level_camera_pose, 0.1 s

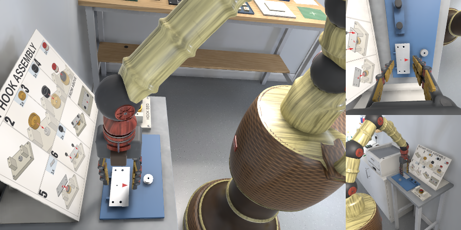R -53 599 343, 0 100 0, 100 0 8, 59. Camera 658, 10 71 69, 99 -13 0
R487650336500600500600500508059

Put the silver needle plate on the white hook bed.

R487653336500600500600500508059
